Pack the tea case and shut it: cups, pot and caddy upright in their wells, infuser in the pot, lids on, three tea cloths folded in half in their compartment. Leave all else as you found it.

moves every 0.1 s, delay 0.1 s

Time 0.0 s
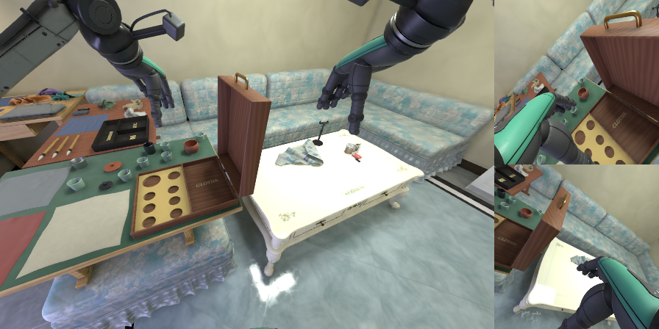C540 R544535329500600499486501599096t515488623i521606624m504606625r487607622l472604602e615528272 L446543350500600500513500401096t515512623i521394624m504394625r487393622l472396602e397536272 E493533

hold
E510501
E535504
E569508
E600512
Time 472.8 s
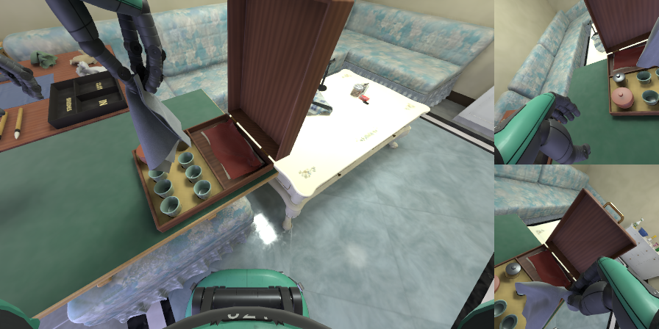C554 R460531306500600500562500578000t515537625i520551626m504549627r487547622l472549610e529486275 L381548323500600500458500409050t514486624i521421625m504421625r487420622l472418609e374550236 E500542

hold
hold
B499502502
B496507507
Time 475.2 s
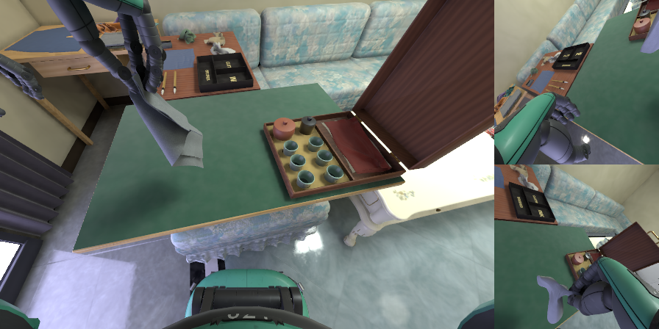C555 R460531306500600500562500578000t515537625i520551626m504549627r487547622l472549610e533486274 L381548323500600500458500409050t514486624i521421625m504421625r487420622l472418609e377549238 E500542

B504538542
B503527530
B501513515
hold
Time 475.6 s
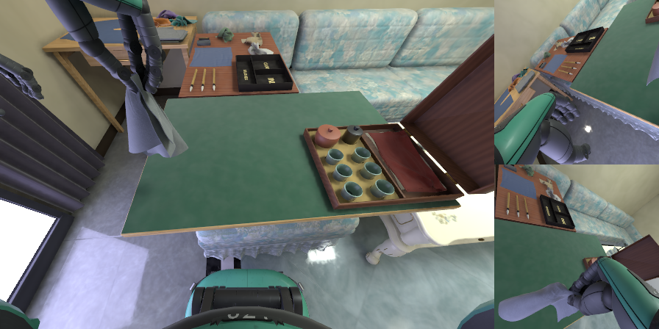C554 R460531306501600500562500578000t515537625i520551626m504549627r487547622l472549610e531486275 L382549323501600500458500409050t514486624i521421625m504421625r487420622l472418609e376550236 E500542

hold
hold
hold
hold
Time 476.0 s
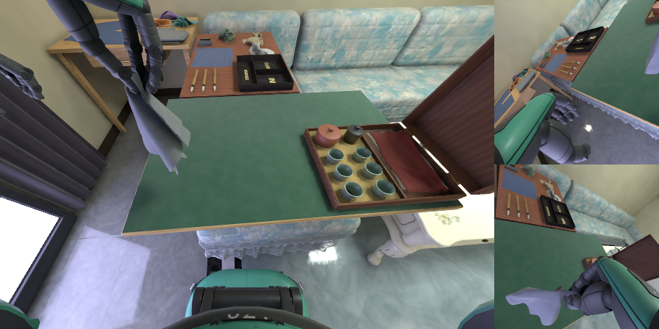C554 R460530306500600500562500578000t515537625i520551626m504549627r487547622l472549610e528486275 L381548323500600500458500409050t514486624i521421625m504421625r487420622l472418609e373550236 E500542

hold
hold
hold
hold
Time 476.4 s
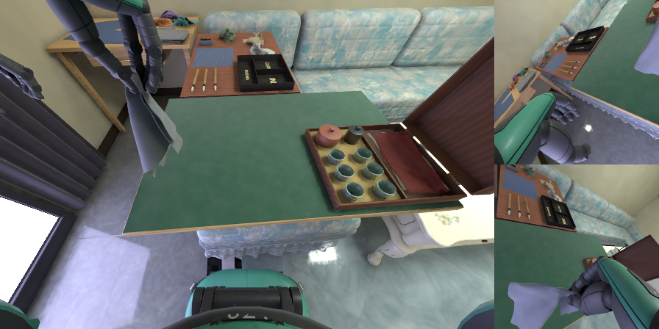C554 R460531306500600500562500578000t515537625i520551626m504549627r487547622l472549610e529486275 L381548323500600500458500409050t514486624i521421625m504421625r487420622l472418609e374550236 E500542

hold
hold
hold
hold
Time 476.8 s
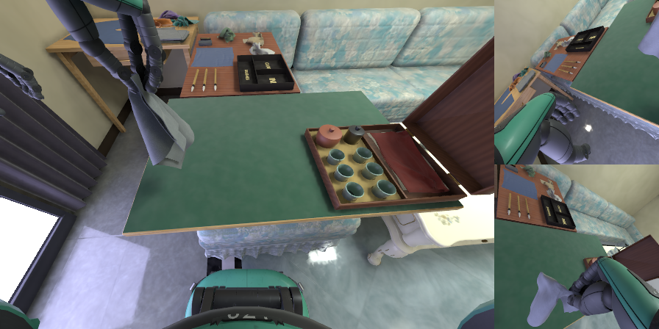C554 R460531306500600500562500578000t515537625i520551626m504549627r487547622l472549610e529486275 L381548323500600500458500409050t514486624i521421625m504421625r487420622l472418609e374550236 E500542

hold
hold
hold
hold
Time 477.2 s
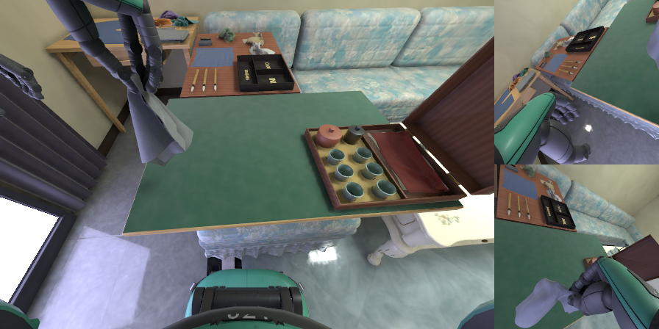C554 R460531306500600500562500578000t515537625i520551626m504549627r487547622l472549610e529486275 L381548323500600500458500409050t514486624i521421625m504421625r487420622l472418609e374550236 E500542

hold
hold
hold
hold
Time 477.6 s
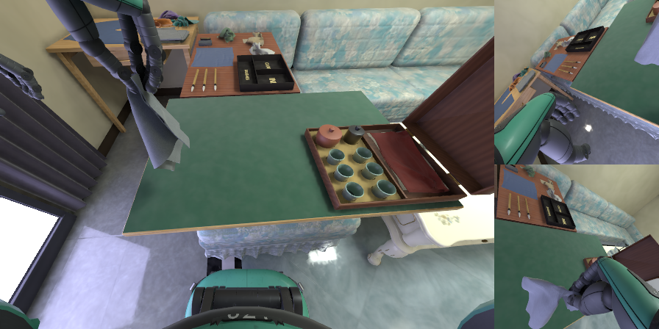C554 R460531306500600500562500578000t515537625i520551626m504549627r487547622l472549610e529486275 L381548323500600500458500409050t514486624i521421625m504421625r487420622l472418609e374550236 E500542

hold
hold
hold
hold
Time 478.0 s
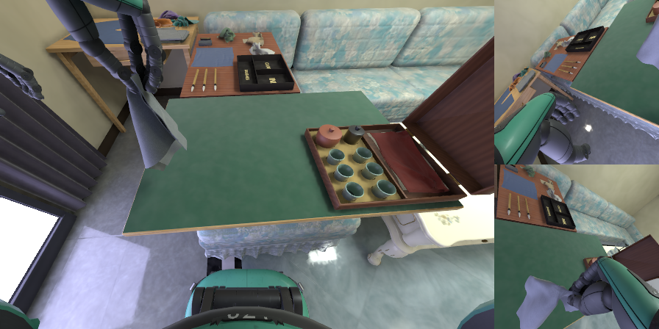C554 R460531306500600500562500578000t515537625i520551626m504549627r487547622l472549610e529486275 L381548323500600500458500409050t514486624i521421625m504421625r487420622l472418609e374550236 E500542

hold
hold
hold
hold
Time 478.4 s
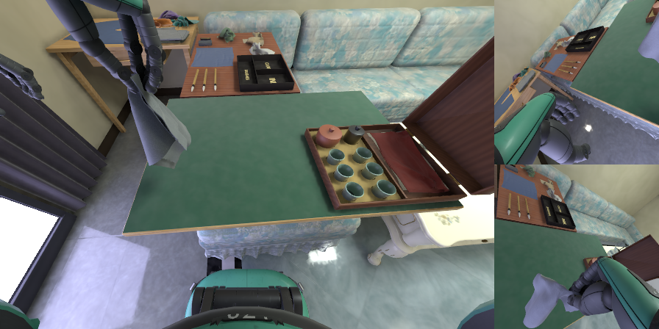C554 R460531306500600500562500578000t515537625i520551626m504549627r487547622l472549610e529486275 L381548323500600500458500409050t514486624i521421625m504421625r487420622l472418609e374550236 E500542

hold
hold
hold
hold
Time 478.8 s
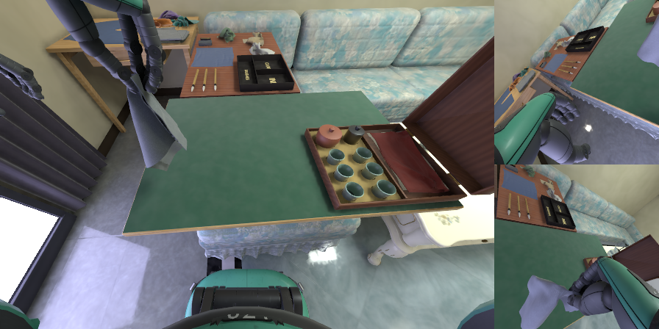C554 R460531306500600500562500578000t515537625i520551626m504549627r487547622l472549610e529486275 L381548323500600500458500409050t514486624i521421625m504421625r487420622l472418609e374550236 E500542

hold
hold
hold
hold
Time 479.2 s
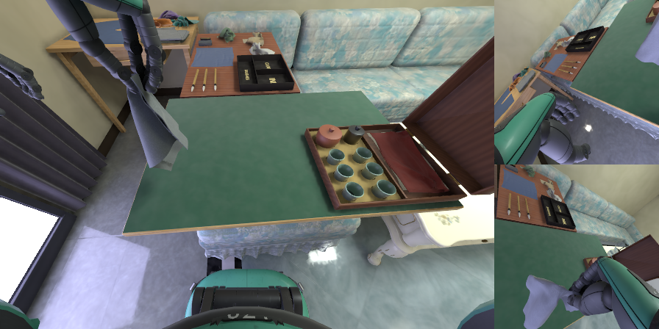C554 R460531306500600500562500578000t515537625i520551626m504549627r487547622l472549610e529486275 L381548323500600500458500409050t514486624i521421625m504421625r487420622l472418609e374550236 E500542

hold
hold
R500503504500495500500 L504502500500499500500m500499500
R499506508500489500500 L508504499500498500500t501501500i500499500r500499500l500499500
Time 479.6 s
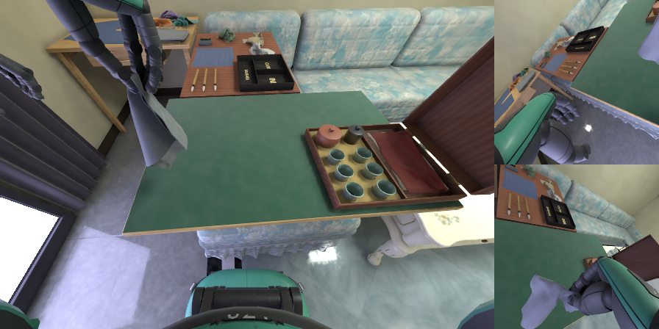C554 R460531306500600500562500579000t515537625i520551626m504549627r487547622l472549610e529486275 L382548323500600500458500409050t514486624i521421625m504421625r487420622l472418609e374550236 E500542

R500507510500487500500 L510505500500497500500
R500507510500487500500 L511506500500497500500t500502500i500498500m500498500r500498500l500498500
R499507509500486500500 L513507500500497500500
R499507510501486500500 L514508499500496500500t500502500i500498500m500498500r500498500l500498500
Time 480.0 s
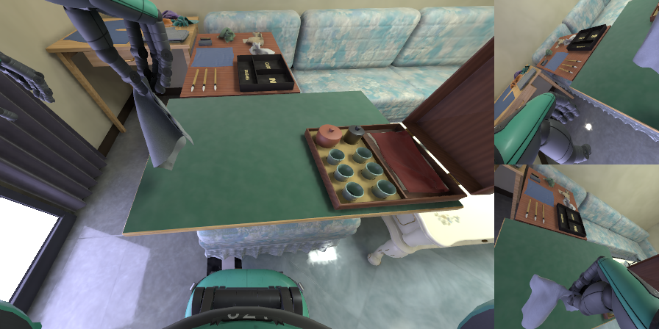C554 R459534311500600500546500589000t515537625i520551626m504549627r487547622l472549610e533487278 L386551323500600500462500408053t515487624i521419625m504419625r487419622l472416609e375552235 E500542

R499507510501486500500 L515508499500496500500
R499507510500486500500 L515508500500496500500t500502500i500498500m500498500r500498500l501499500
R499507510500487500500 L515508500500496500500m500499500
R500507510500487500500 L515508500500496500500t500502500i500498500m500498500r500498500l500499500
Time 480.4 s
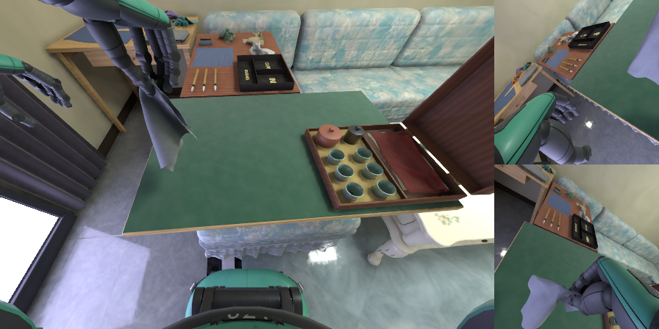C554 R459537315500600500528500596000t515537625i520551626m504549627r487547622l472549610e537488280 L392554323500600500467500406056t515489624i521418625m504418625r487417622l472415609e376556235 E500542

R500507510500486500500 L515508500500496500500l500499500
R499507510500486500500 L514507500501496500500
R499508510500487500500e513511509 L513507499501497500500
R500507510501487500500e512516512 L512506499500498500500
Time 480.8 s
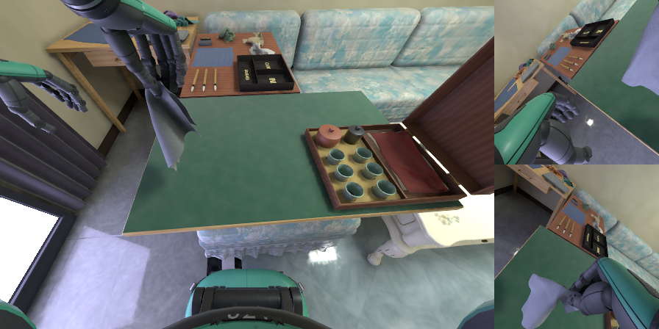C554 R458541320501600500506500600000t515537625i520551626m504549627r487547622l472549610e542491283 L398558323500600500473500404060t515490624i521416625m504416625r487415622l472414609e377559234 E500542

R500507510500487501500e513515511 L511506500500498500500
R500508509500486501500e513511508 L511506500
R502508507500486500500 L510506500500499500500
R503508506500487500500 L510506500500498500500
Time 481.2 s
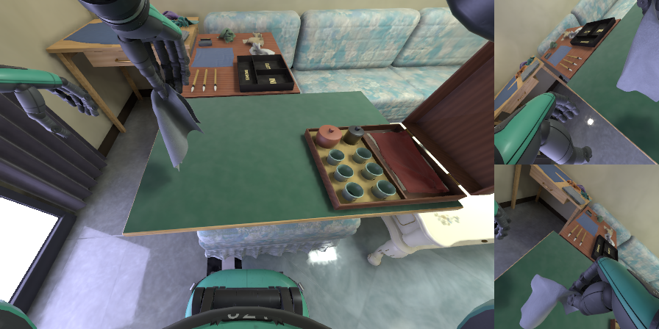C554 R458544324500600500485500599000t515537625i520551626m504549627r487547622l472549610e547497288 L403561323500600500475500403060t515490624i521416625m504416625r487415622l473414609e378561233 E500542

R506510507500492500500 L511506500
R508512506500496500500 L511506500500499500500
R511512504 L510506500500498500500
R512512502 L510506500
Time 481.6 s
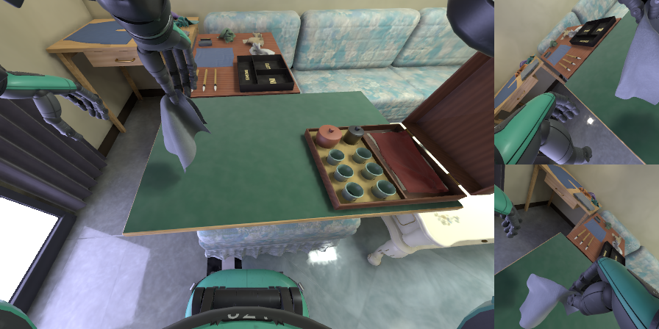C554 R461549326500600500475500597000t515537625i520551626m504549627r487547622l472549610e552500290 L408564323500600500478500403060t515490624i521416625m504416625r487415622l473414609e378562233 E500542

R513512501 L511506500500499500500
R514512501 L511506500500498500500
R513512500 L510505500
R513512500 L510505500500499500500
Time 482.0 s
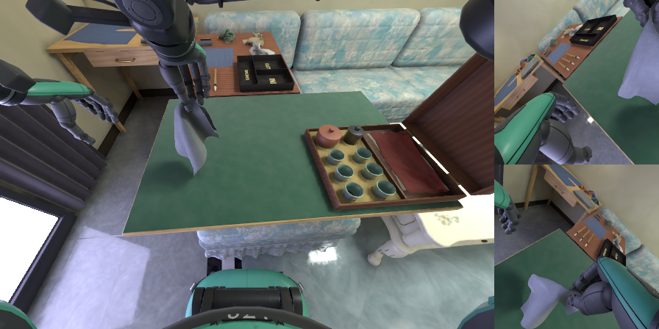C554 R466554327500600500475500597000t515537625i520551626m504549627r487547622l472549610e558502291 L412567323500600500481500402060t515490624i521416625m504416625r487415622l473414609e378562233 E500542

R514512501 L511506500500498500500
R514512501 L511506500
R513512501 L511506500500499500500
R513512500 L510506501500498500500
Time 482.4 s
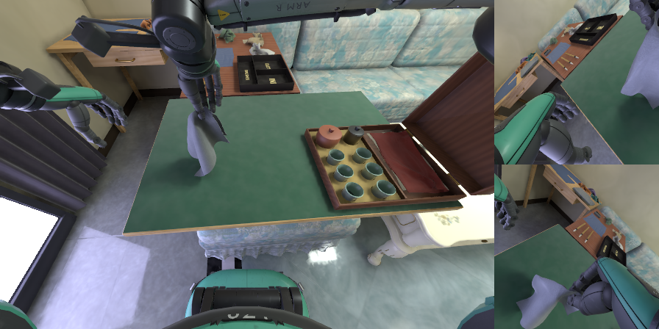C554 R472559327500600500475500597000t515537625i520551626m504549627r487547622l472549610e564504291 L417569324500600500482500402060t515490624i521416625m504416625r487415622l473414609e379563234 E500542

R513512500 L510506501
R514511501 L511506500500499499500
R514511501 L511505500500499499500
R513512501 L511505500500498500500
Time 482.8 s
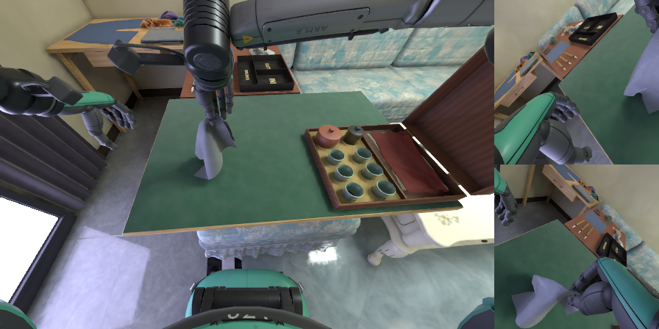C554 R478565328500600500475500597000t515537625i520551626m504549627r487547622l472549610e569507291 L421572324500600500485500401060t515490624i521416625m504416625r487415622l473414609e379564235 E500542

R513513500 L510506500
R513512501 L510506500500498500500
R513511501 L511506500
R514512501 L511506500500499500500
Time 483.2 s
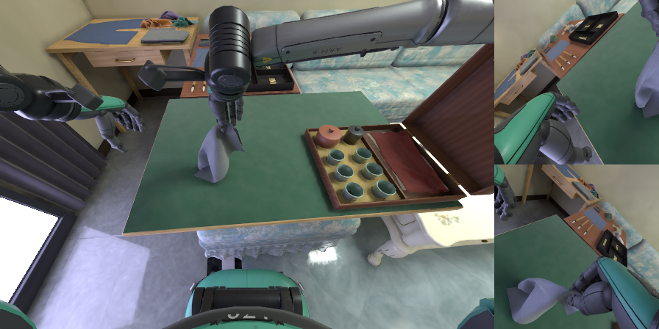C554 R483570328500600500475500597000t515537625i520551626m504549627r487547622l472549610e574509290 L425575324500600500488500401060t515490624i521416625m504416625r487415622l473414609e380564236 E500542

R514512500 L510505500500498500500
R513512500 L509505500
R512511500 L508505500501499500500
R509508500 L508504500
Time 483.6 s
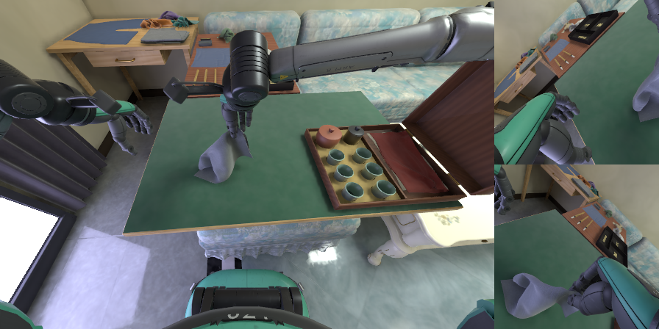C554 R488575329500600500475500597000t515537625i520551626m504549627r487547622l472549610e579511289 L429577324500600500489500401060t515490624i521416625m504416625r487415622l473414609e381566238 E500542

R505504500 L505502500500499500500
hold
hold
R500500500
hold
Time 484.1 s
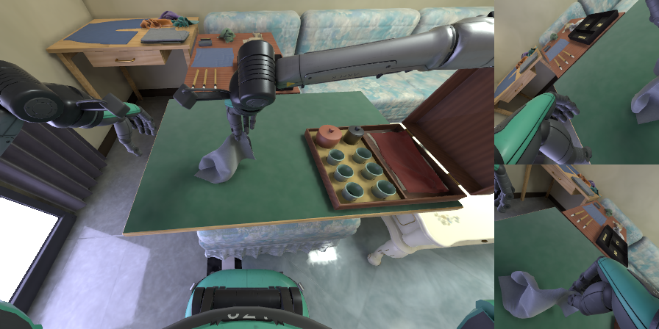C554 R491577329500600500475500597000t515537625i520551626m504549627r487547622l472549610e581513289 L431578324500600500491500400060t515490624i521416625m504416625r487415622l473414609e382566239 E500542

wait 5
R501500500 L501500500
R505502500 L505502500
R509505501 L510504500
R512506502 L513506501
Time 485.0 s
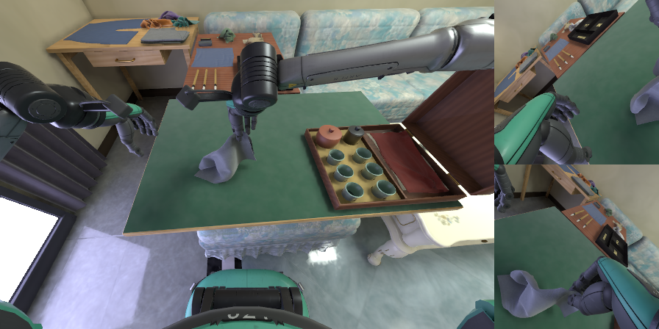C554 R492578329500600500475500597000t515537625i520551626m504549627r487547622l472549610e582513289 L433579324500600500491500400060t515490624i521416625m504416625r487415622l473414609e382567239 E500542

R513507502 L514506501
R513507501 L514506501
R512507501 L514506500
R513507501 L514506500
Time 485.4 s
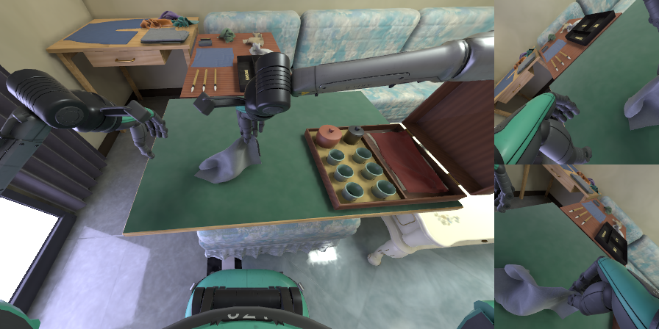C554 R498581330500600500475500597000t515537625i520551626m504549627r487547622l472549610e586515287 L438582325500600500491500400060t515490624i521416625m504416625r487415622l473414609e384569242 E500542

R513507501 L514506501
R513507501 L515507501
R512507501 L514507501
R512507502e508499495 L514506501
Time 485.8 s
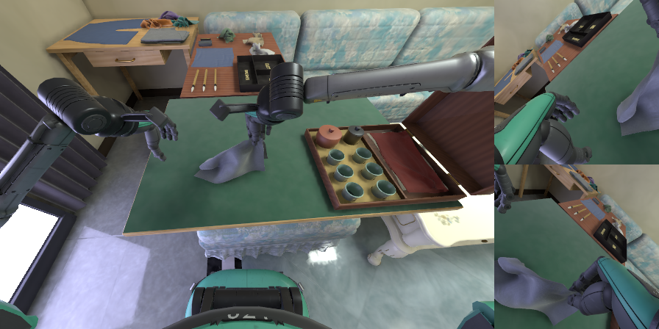C554 R502584330500600500475500597000t515537625i520551626m504549627r487547622l472549610e591516285 L444584325500600500491500400060t515490624i521416625m504416625r487415622l473414609e387572245 E500542

R513507502e507499495 L514506501
R513507501e511503494 L514506501
R513507501 L514506501
R513507501 L514506500
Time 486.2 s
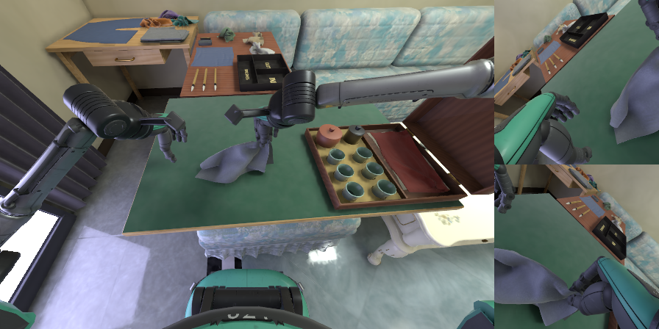C555 R509587331500600500475500597000t515537625i520551626m504549627r487547622l472549610e595517283 L450587326500600500491500400060t515490624i521416625m504416625r487415622l473414609e391575248 E500542

R512506501 L514506500
R511506501 L513506501
R510506501 L511505501
hold
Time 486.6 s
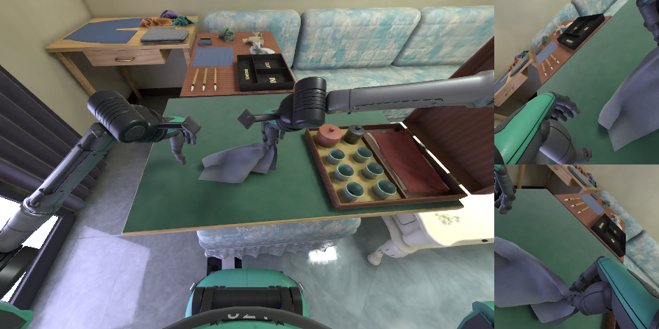C555 R514590332500600500475500597000t515537625i520551626m504549627r487547622l472549610e599519280 L456590326500600500491500400060t515490624i521416625m504416625r487415622l473414609e394577251 E500542

R502501500 L502500500
hold
hold
hold
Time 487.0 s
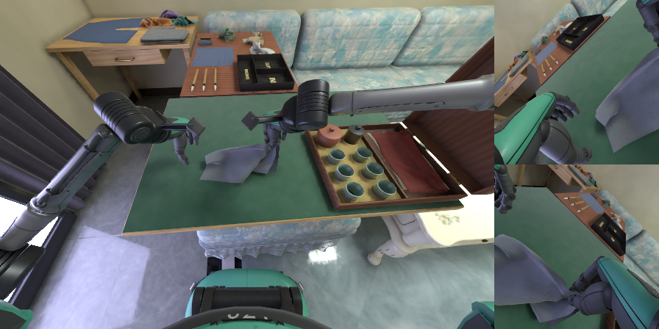C555 R515590332500600500475500597000t515537625i520551626m504549627r487547622l472549610e600519280 L457590326500600500491500400060t515490624i521416625m504416625r487415622l473414609e396578252 E500542

hold
hold
hold
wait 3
L504502504t500498500i500501500r500501500l500501500
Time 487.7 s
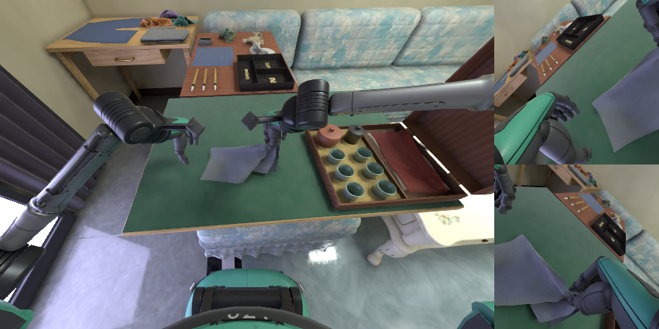C555 R515590332500600500475500597000t515537625i520551626m504549627r487547622l472549610e600519280 L457590326500600500491500400060t515490624i521416625m504416625r487415622l473414609e395578252 E500542

L509504508i500503500m500503500r500503500l500502500
L512505511t500494500m500501500l500502500
L513506513t500498500m500502500l500502500
L514507513t500497500i500501500r500502500l500502500
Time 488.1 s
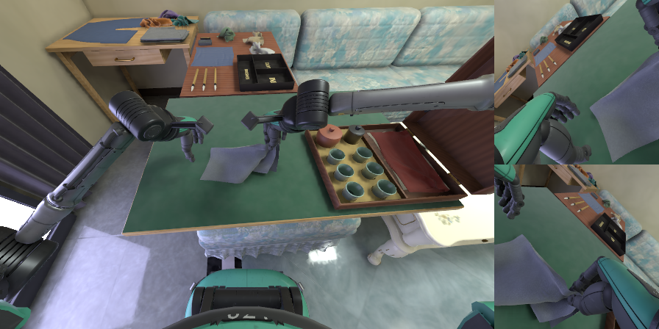C555 R515590332500600500475500597000t515537625i520551626m504549627r487547622l472549610e600519280 L461592330500600500491500400054t515487624i521419625m504417625r487418622l473416609e399579254 E500542

L514507513t500492500i500505500m500503500r500503500l500503500
L514506513t500498500i500503500m500504500
L514506513t500495500i500503500m500502500r500503500l500503500
L514506513t500501500m500502500
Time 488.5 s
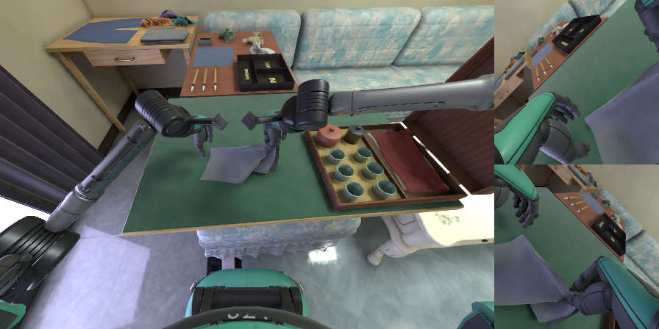C555 R515590332500600500475500597000t515537625i520551626m504549627r487547622l472549610e600519280 L467595336500600500491500400046t515482624i521422625m504420625r487421622l473419609e405581259 E500542

L513507513t500498500i500502500r500503500l500503500
L512508512t500492499i500505500m500503500
L511510510t500501500i500501500m500501500
L508509506t500494499i500504499m500503499
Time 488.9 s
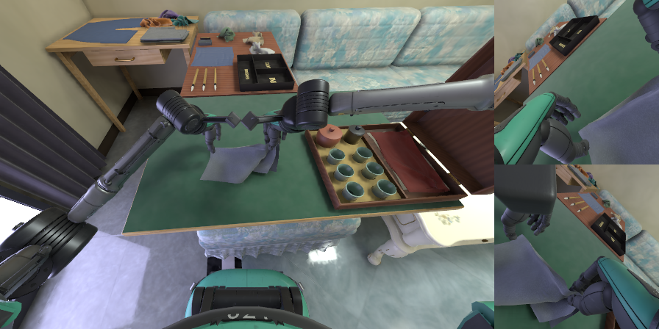C555 R515590332500600500475500597000t515537625i520551626m504549627r487547622l472549610e600519280 L472598341499600500491500400042t515480624i521424625m504422625r487423622l472422609e410582263 E500542

L505508503t500504500i500499500m500502500
L502508502
L501509501t500504501
L501509500
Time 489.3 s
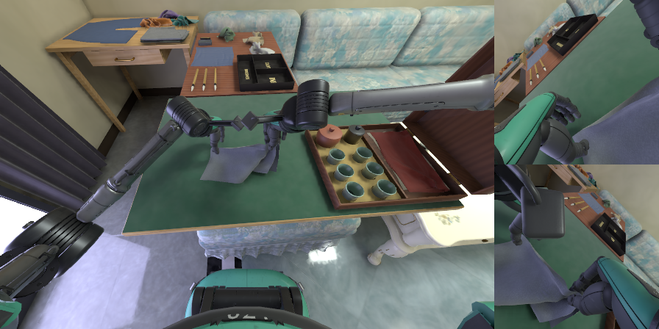C555 R515590332500600500475500597000t515537625i520551626m504549627r487547622l472549610e600519280 L474603343499600500491500400041t515480624i521425625m504425625r487424622l472422609e412583264 E500542

L501509499
L501508499
L501508500
L501508500
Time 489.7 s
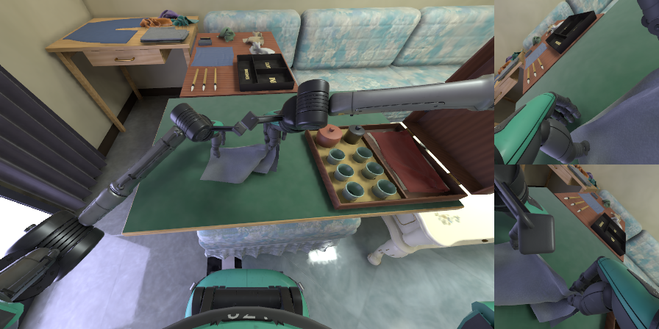C555 R515590332500600500475500597000t515537625i520551626m504549627r487547622l472549610e600519280 L475606343499600500491500400042t515482625i521425625m504425625r487424622l472422609e413584263 E500542

L501508500
L500505500
hold
L500500499
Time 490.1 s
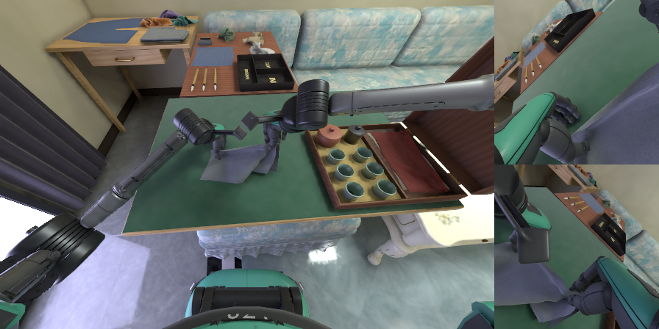C555 R515590332500600500475500597000t515537625i520551626m504549627r487547622l472549610e600519280 L475609343500600500491500400042t515481625i521425625m504425625r487424622l472422609e413585262 E500542

hold
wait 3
Lt500494500i500505500m500505500r500506500l500505500
L500500499
L500500498i500505500m500505500r500506500l500505500
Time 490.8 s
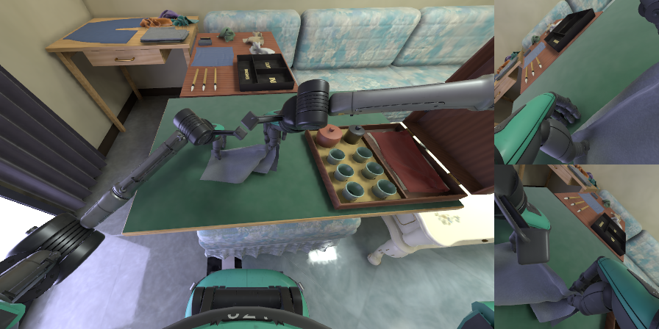C555 R515590332500600500475500597000t515537625i520551626m504549627r487547622l472549610e600519280 L475609343500600500491500400037t515479625i521427625m504427625r487427622l472425609e413585262 E500542

L499500498t500495500i500505500m500505500r500506500l500505500
L499500498t500495500i500505500m500505500r500506500l500505500
L500500497t500495500i500505500m500505500r500506500l500505500
L500500497t500494499i500505500m500505500r500506499l500505500
